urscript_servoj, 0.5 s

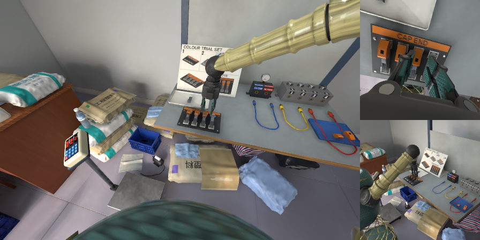R joints 131 15 43 103 -51 -55 -117, 717 2 75, 2 0 -100, -7 -100 0, 34. Torso joints 514. Head 13 45. Camera 130 19 545, 69 16 -70, 23 -97 0
servoj([2.2890, 0.2601, 0.7533, 1.7897, -0.8984, -0.9628, -2.0503])
rq_move(179)
set_torso([0.514])
set_head([0.2318, 0.7781])

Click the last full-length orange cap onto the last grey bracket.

servoj([2.3979, 0.3548, 0.6020, 1.8896, -0.9288, -0.8452, -1.7729])
